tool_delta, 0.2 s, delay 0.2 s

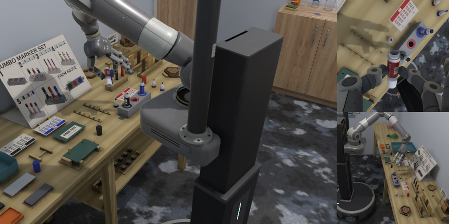R -240 705 1366, 21 97 13, 96 -23 15, 19, tips 0 -22 176, 30 103 172, 0 20 178, -30 103 172. Camera 1717, 2 55 84, 100 -4 0

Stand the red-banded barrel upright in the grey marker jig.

R506516491506522473485t500504498i500500500m500493497r500500500
